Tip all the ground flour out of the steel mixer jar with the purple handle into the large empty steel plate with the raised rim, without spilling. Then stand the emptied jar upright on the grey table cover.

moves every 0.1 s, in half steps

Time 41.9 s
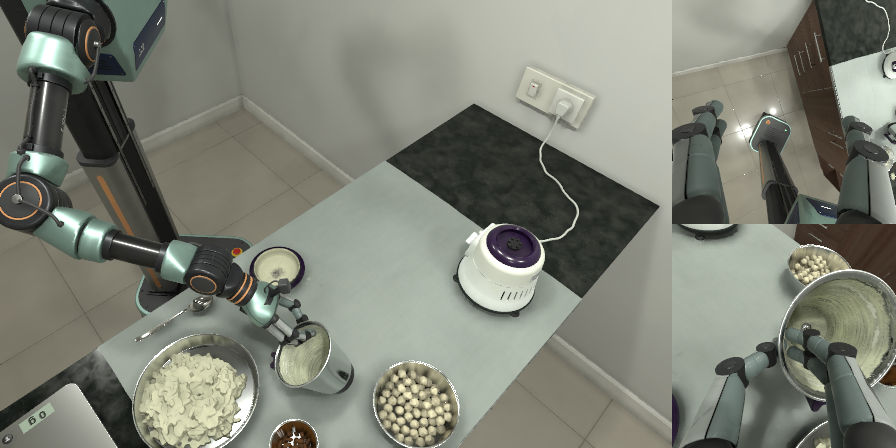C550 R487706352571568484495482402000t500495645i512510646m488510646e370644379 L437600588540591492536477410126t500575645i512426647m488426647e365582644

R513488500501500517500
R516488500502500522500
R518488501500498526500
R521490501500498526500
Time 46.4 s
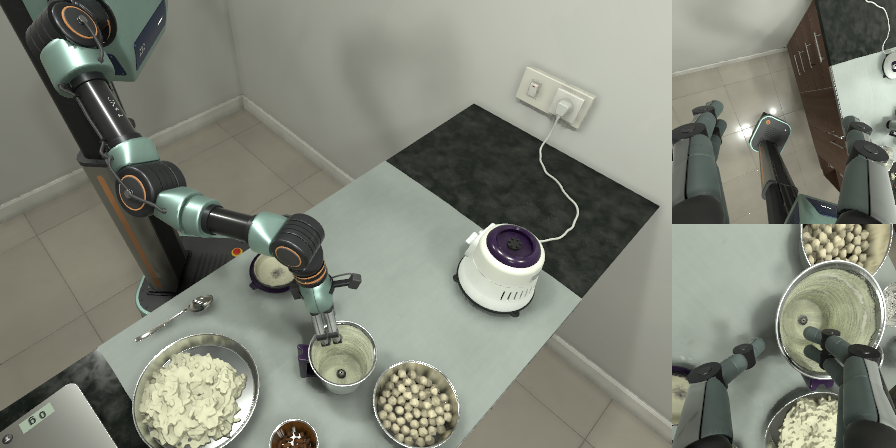C550 R499699352524596485506484402042t500470645i512529647m488530647e414650396 L437600588540591492536477410126t500575645i512426647m488426647e365582644

R477424513
R465424517501500502500
R456428522
R455442523
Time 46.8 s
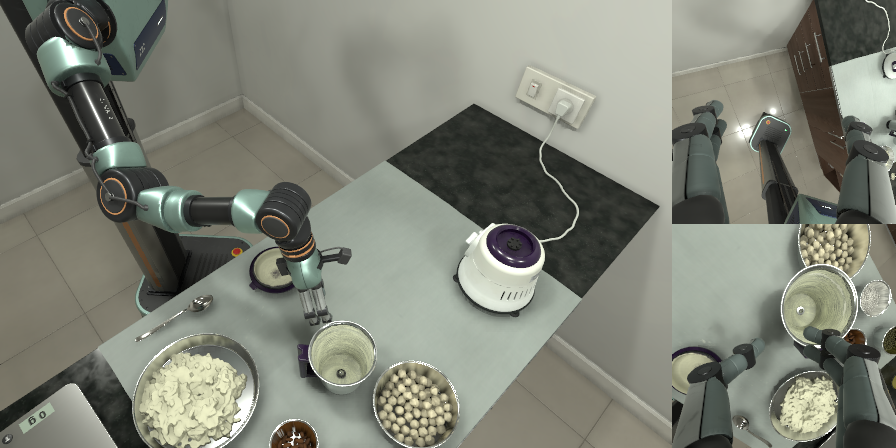C550 R493684356524596485506484402042t500470645i512529647m488530647e407648390 L437600588540591492536477410126t500575645i512426647m488426647e365582644

R458452521
R468470515
R479482509
R489492506
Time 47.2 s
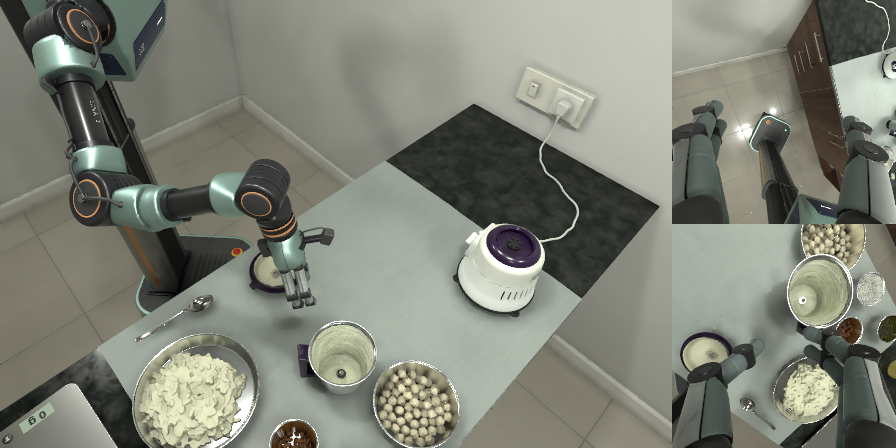C550 R486677359524596485506484402042t500470645i512529647m488530647e399646385 L437600588540591492536477410126t500575645i512426647m488426647e365582644

hold
hold
hold
R497496500
hold
